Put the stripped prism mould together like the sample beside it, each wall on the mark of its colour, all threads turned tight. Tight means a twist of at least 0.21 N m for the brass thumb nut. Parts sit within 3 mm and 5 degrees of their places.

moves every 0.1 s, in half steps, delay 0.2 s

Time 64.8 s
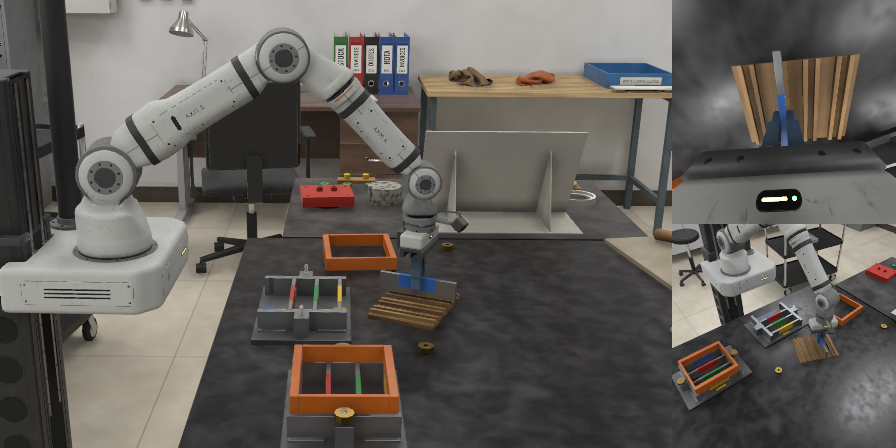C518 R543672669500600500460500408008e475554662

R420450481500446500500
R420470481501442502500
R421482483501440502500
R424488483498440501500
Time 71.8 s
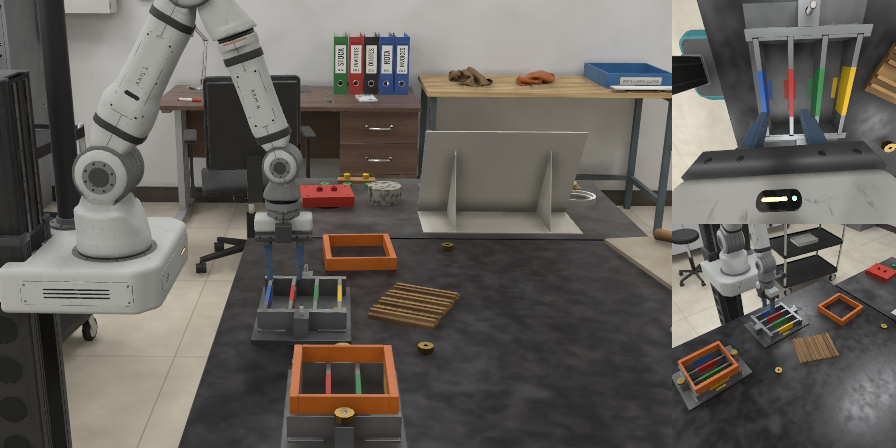C518 R481660645500600500600500508047e439520648

R605518443500480500500
R605520443499480498500
R604520445499480498500
R604520445499480498500
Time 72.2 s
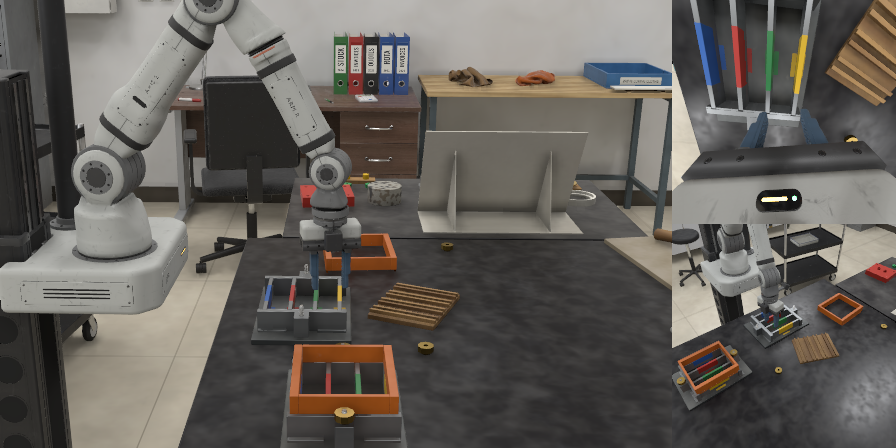C518 R501661635500600501598500520047e449527643

R604520445499482498500
R603522447499482498500
R596526451500484500500
R584530455500488500500
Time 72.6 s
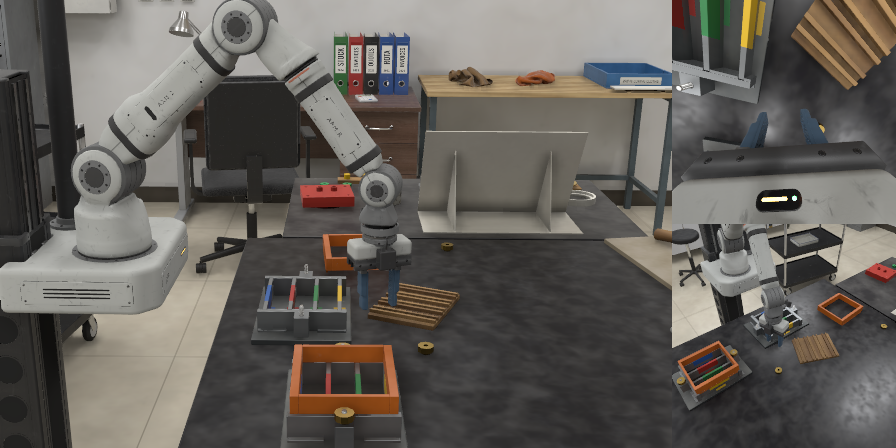C518 R524666622500600500594500534047e462540637

R561532468499494498500
R538530481
R517518492500498497500
R506506498
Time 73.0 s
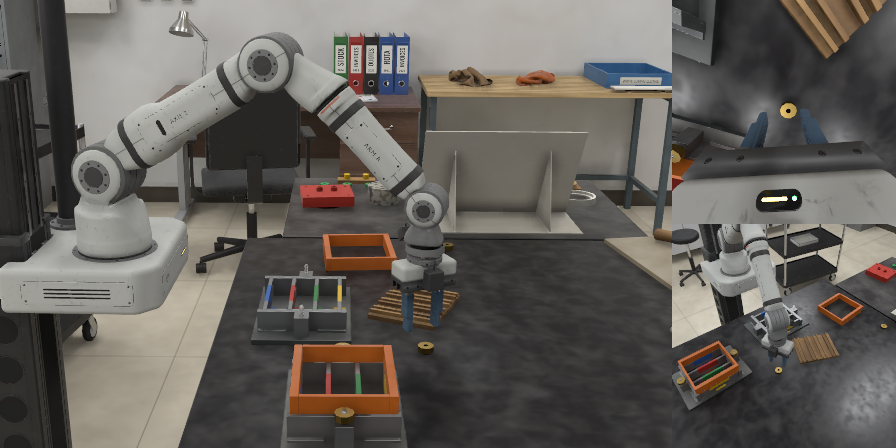C518 R542672613499600500590501543047e473555631

hold
hold
hold
hold
